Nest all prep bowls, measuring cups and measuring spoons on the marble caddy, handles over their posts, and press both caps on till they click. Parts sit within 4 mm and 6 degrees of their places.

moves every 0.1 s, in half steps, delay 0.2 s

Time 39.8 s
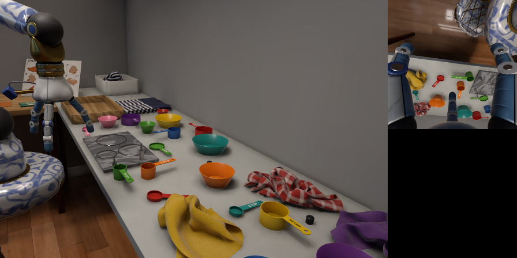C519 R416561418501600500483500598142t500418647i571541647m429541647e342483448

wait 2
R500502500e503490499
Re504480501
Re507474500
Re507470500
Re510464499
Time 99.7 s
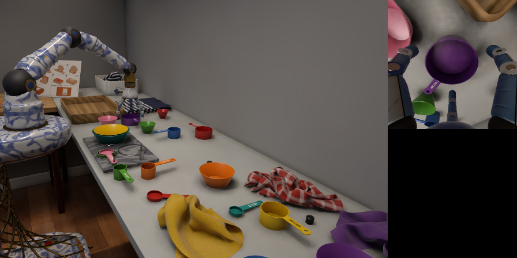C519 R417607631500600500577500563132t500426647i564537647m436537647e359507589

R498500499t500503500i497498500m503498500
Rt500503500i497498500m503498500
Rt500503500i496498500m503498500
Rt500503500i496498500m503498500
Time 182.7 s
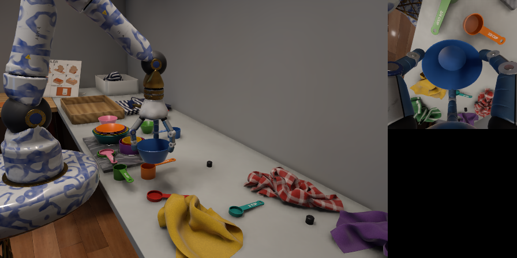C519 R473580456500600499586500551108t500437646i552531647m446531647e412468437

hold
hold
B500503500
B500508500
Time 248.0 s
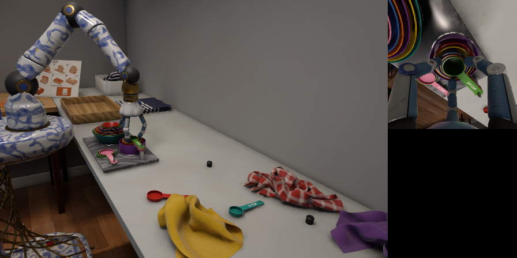C519 R439600525500600500579500438052t500468647i530517647m469518647e382484546

Ri506503500
hold
R500488500
R500466500
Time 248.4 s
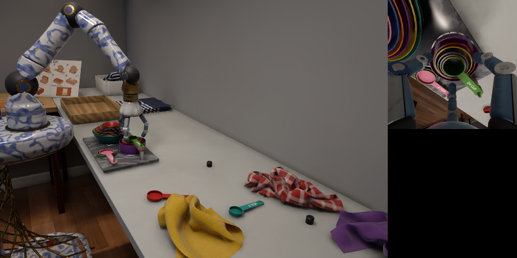C519 R439600525500600500579500438083t500451647i543525647m457525647e382484546

R497454501500492500500
R494454501499478502500
R492466502499462502500
R487484501501446503500
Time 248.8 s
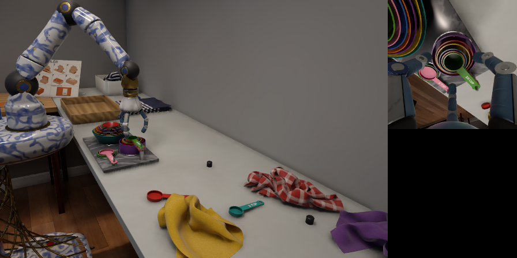C519 R439594525500600500580500440084t500450647i543525647m456525647e378481545

R486496500502436504500
R484500502502430504500
R484500502502428504500
R484500502502426504500
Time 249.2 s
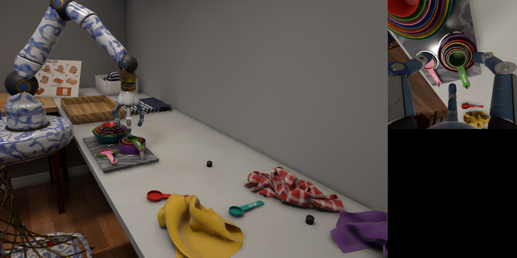C519 R436589526499600500597501475084t500450647i543525647m456525647e375477541

R484500502502426504500
R484500502505428503500
R484500502505428503500
R484500502505426503500e494494491
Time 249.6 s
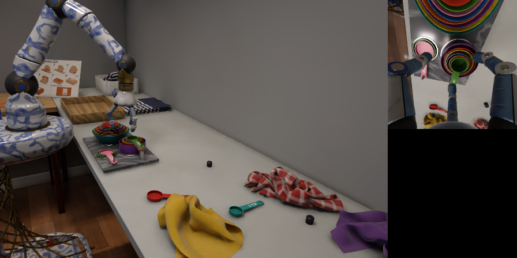C519 R433589526496600500595504531084t500450647i543525647m456525647e373476536

R483498503505426503500
R483498503505428503500
R484500502506428502500
R484500502506426502500
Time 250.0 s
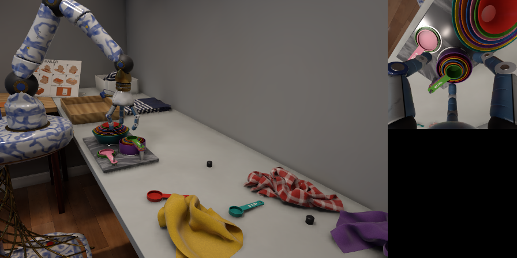C519 R429589527494600500563504578084t500450647i543525647m456525647e372474533

R483500501505428503500
R484500502507434504500
R489500502506446502500
R493498500504460501500
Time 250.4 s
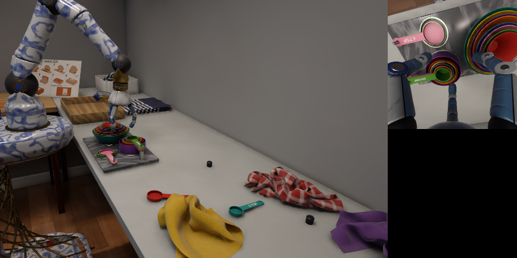C519 R425589527492600500511501599084t500450647i543525647m456525647e370473530

R494498501502478501500
R497500501502492501500
hold
hold
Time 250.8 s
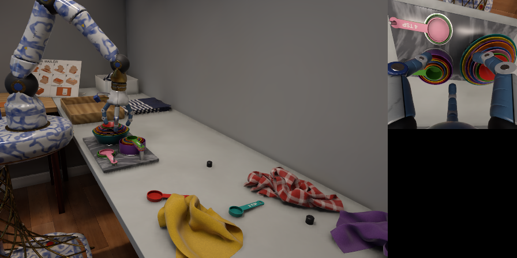C519 R424589528491600501480498598084t500450647i543525647m456525647e369472528

hold
B500499500
B500494500
B500488500
B500481500
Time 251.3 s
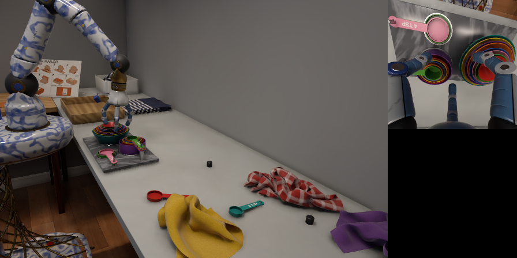C519 R423589528490600501479497598084t500450647i543525647m456525647e370472528

B500475500
B499469500
B499464500
B500459501
